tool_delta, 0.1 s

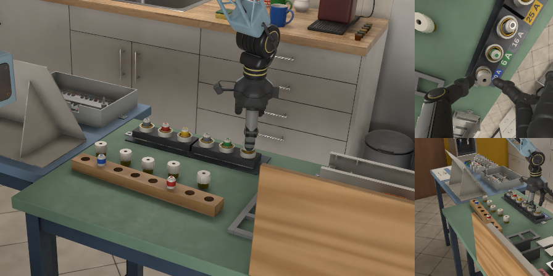R 148 654 1415, 1 100 8, 4 -8 100, 39, tips 0 -32 176, 30 125 157, 0 30 178, -30 123 159. Camera 742, 2 43 90, 100 -5 0

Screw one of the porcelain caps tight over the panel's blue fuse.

R500500504501504451500t500500500i500500500m500500500r500503497
